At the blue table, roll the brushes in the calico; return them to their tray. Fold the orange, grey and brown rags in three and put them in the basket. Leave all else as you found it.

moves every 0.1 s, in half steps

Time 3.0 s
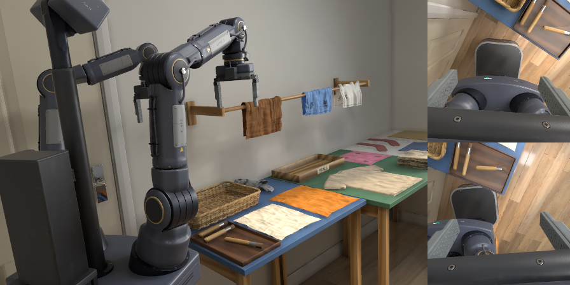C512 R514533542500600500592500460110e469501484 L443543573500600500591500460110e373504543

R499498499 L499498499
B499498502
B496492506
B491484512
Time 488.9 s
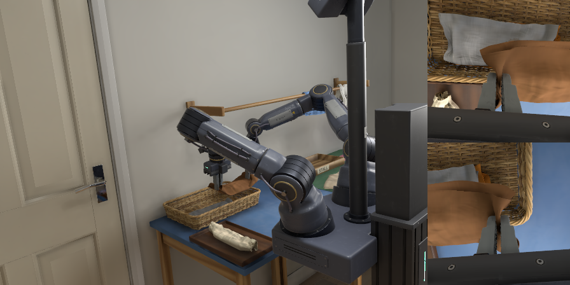C512 R525625648483598510576506565005e609543643 L491625620495598519577492563007e480544535

R446512531507500504500 L444512530
R446514534 L444514532
R444518535 L446518534
R446520537 L447520535
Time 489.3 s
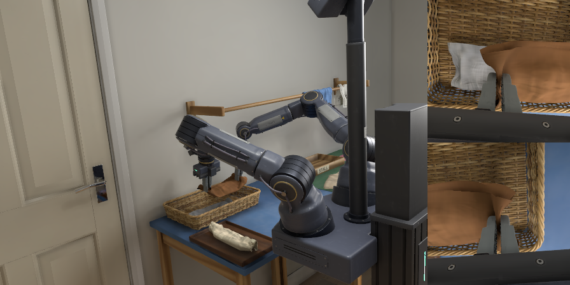C512 R513629655482598513576506565005e599550643 L479629626493598521577492564007e478550539

R448522536 L448522536
R453520535500500500500 L453522535
R457520536499500499500 L455520535500500500500
R460520533497500497500 L460518533496500499500
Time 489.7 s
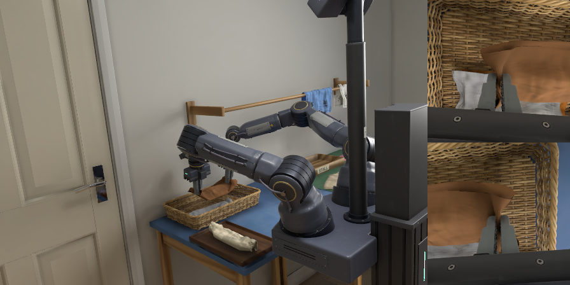C512 R503633663483598512576506565005e589559643 L469634634494598520577492564007e478558546

R468520528496500496500 L467520529494500497500
R479520519496500496500 L478522520496500496500
R490524510497500497500 L489524509497500497500
R497530506497500497500 L496528502496500499500
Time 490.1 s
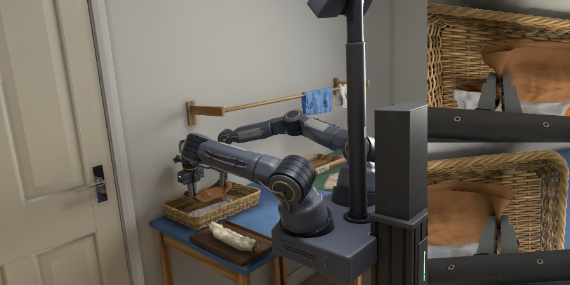C512 R497638667485599508576506564005e580567641 L463639639497599517576492564007e480566553

R500532503497500497500 L499532499496500499500
R501534501497500497500 L499536499
R503536500 L497534497497500500500
R503534500500500497500 L498532496496500499500
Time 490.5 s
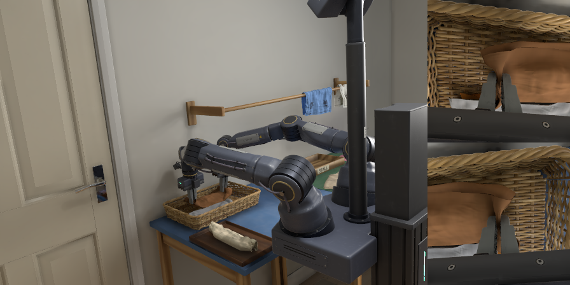C512 R497646668487599506576506564005e578572640 L463646639498599514577492564007e480571555

R503528500500500497500 L500526497
R503520500499500499500 L500522497
R504510498499500499500 L500510497
hold
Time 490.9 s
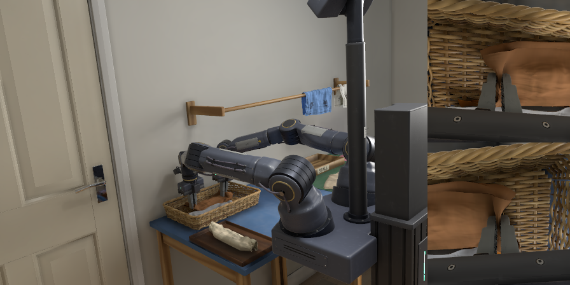C512 R497651668488599505576506564005e577576640 L463651639499599513577492564007e481574556

hold
R503500500 L500502497497500500500
R501506501500500497500 L499506499
R501510501 L500510500497500500500
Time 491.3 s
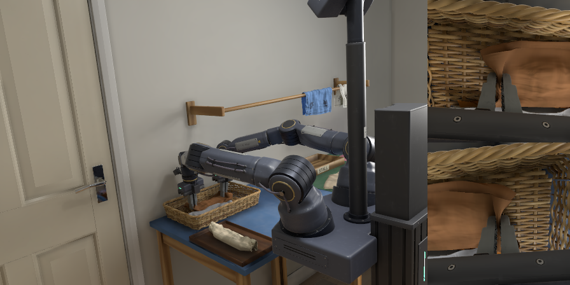C512 R497652668489599505576505564005e576577639 L462652639499599512577493564007e481575557

R501512501500500497500 L500510500496500502500
R503512500500500497500 L500512500496500502500
R501510501498500496500 L500512500496500502500
R501508501 L499508499
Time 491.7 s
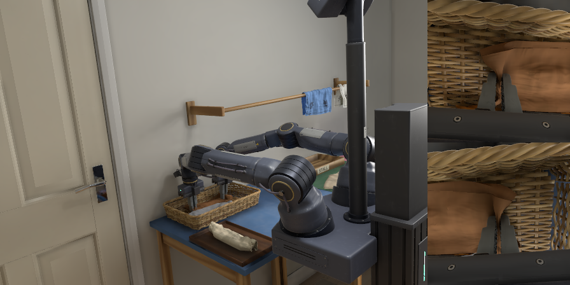C512 R497654668491600504576504565005e573579638 L462654639499600510577495564007e483578560

R503506500 L500506497497500500500
R501502499
L501502499
hold
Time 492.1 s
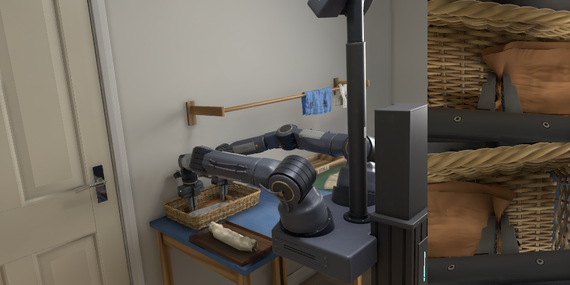C512 R496655668492600504576504565005e573581637 L462655639499600508577495564007e483579561

hold
R504500498501500499540 L500498497500500500540
R506500500501500499540 L500500497500500500540
R507498501501500499540 L498500496499500501540
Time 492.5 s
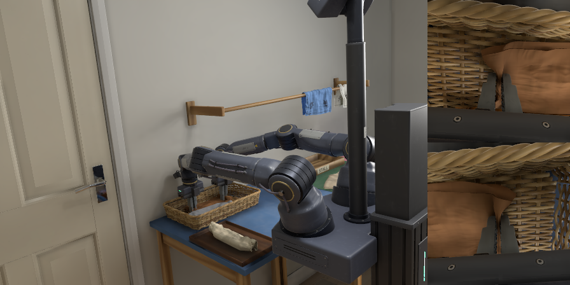C512 R496656668492600504576503565005e572581637 L462655639500600508577495564007e483579561

R507498504500500500540 L496500493500500503540
R510498504500500500535 L496498493500500503534
R511498505501500499500 L491496489
R514498508 L491496489499500501500
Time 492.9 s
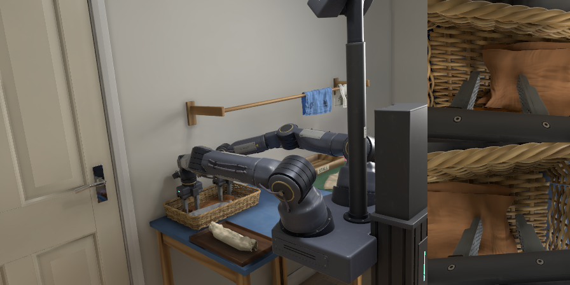C512 R498656670493600505576502565045e574580638 L460655638498600508577496564050e483579560

R516498510501500499500 L488498489499500501500
R514498508501500499500 L490498490499500501500
R510498504501500499500 L493500490499500501500
R507498501
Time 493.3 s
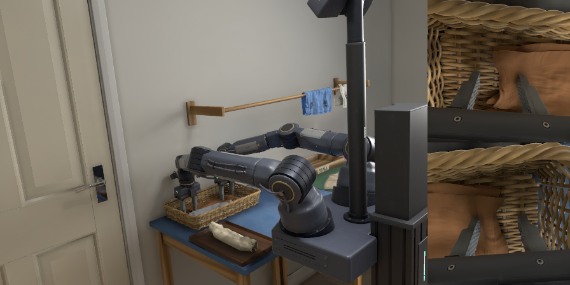C512 R501656672494600505576501565050e575580639 L458656636497600507577498564050e482578559

L501498496
hold
hold
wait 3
L503498500
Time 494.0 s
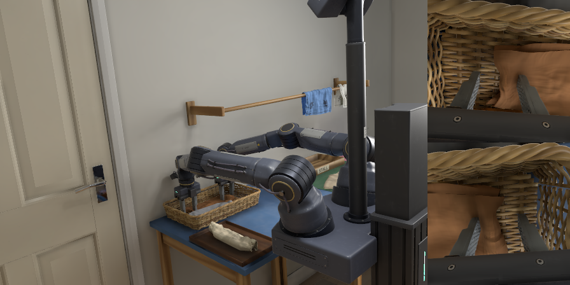C512 R501655672494600505576501565050e575580639 L458655636497600507577498564050e482578559

hold
hold
hold
R501490499 L503488497
R503480497 L503480497
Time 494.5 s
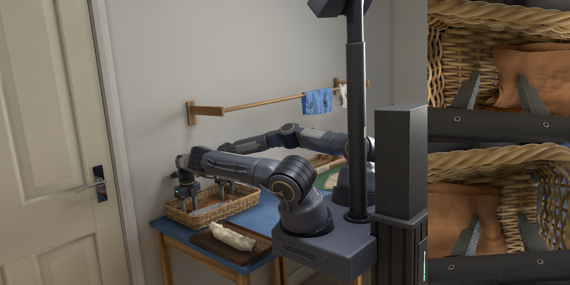C512 R501655672494600505576501565050e575579639 L458654636497600507577498564050e482578559

R503472497 L503472497
R503470497 L503470497
R504466496501500501500 L504466496501500501500
R505462491503500503500 L507462493503500503500
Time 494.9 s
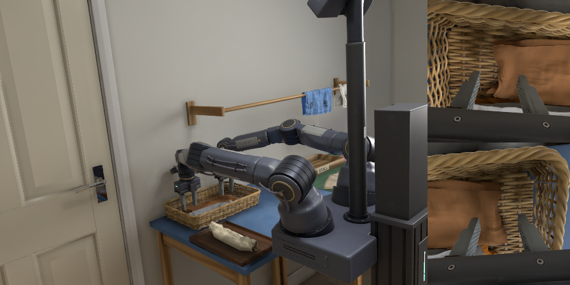C512 R501648671494600506576501565050e577576640 L459648636497600507577498564050e481574557

R508454489506500506500 L510454490506500506500
R510450484507500507500 L514450488509500505500
R511454483509500505500 L515456487509500505500
R510464484507500504500 L514464488507500504500
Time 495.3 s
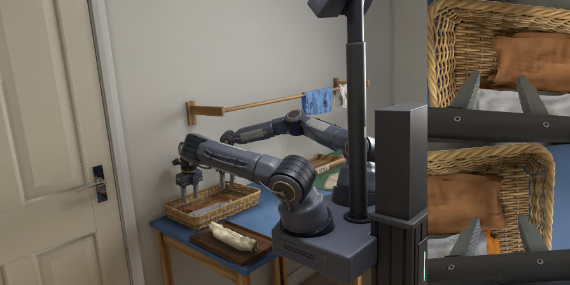C512 R503639668490599511576501565050e583567642 L461639634493599512577498564050e479566551

R505480491 L510480493504500501500
hold
L501498499
hold
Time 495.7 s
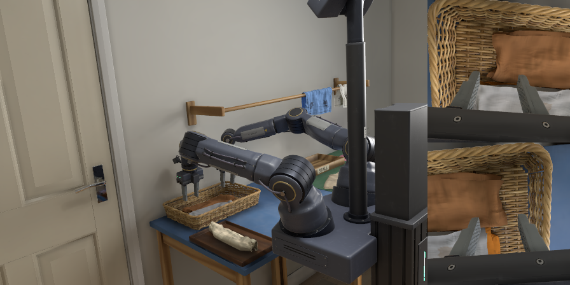C512 R503638668489599512576501565050e584564642 L461638633492599514577497564050e478563549

R506496494 L504496496
R521488481503500503500 L519488483503500503500
R539478468504500504500e545454507 L537480467504500504500e495456465
R553472456506500506500 L553470454506500506500
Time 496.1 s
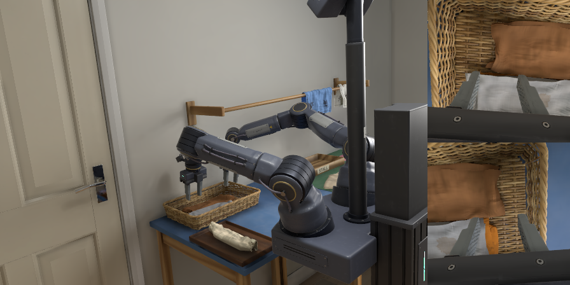C512 R508635664487598514576501565050e589559643 L467635629490598516577497564050e477559545

R558470451504500504500 L561470448504500504500
R560474449503500503500 L561474448
R563476449 L560476446501500501500
R568478446 L562478443
